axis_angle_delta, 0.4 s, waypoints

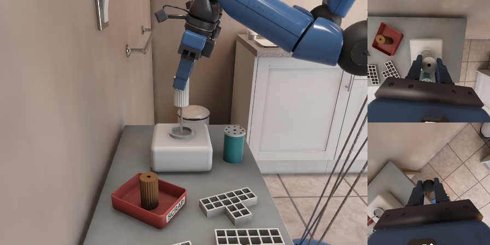R 581 -198 215, 34 -10 -93, -28 -96 0, 28. L 542 126 217, 30 3 -95, 11 -99 1, 35. Base. Camera 353 809 428, 23 -88 -41, -97 -26 1

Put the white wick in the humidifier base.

right position: 0.0 0.0 0.0; gripper: 0.0
left position: -0.1 0.0 -5.5; gripper: 3.2
base: 0.0 0.0 0.0
